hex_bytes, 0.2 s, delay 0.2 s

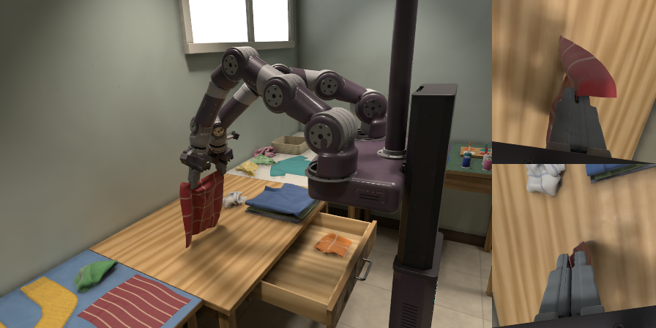R -129 444 1238, -3 92 40, 82 25 -51, 5. L -223 437 1098, -26 96 7, -81 -26 52, 2. Base. Camera 1485, -2 32 95, 100 7 0

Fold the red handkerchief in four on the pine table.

7D68818817CE80C7EEFFF7F477C88783A7F5800F22800800800
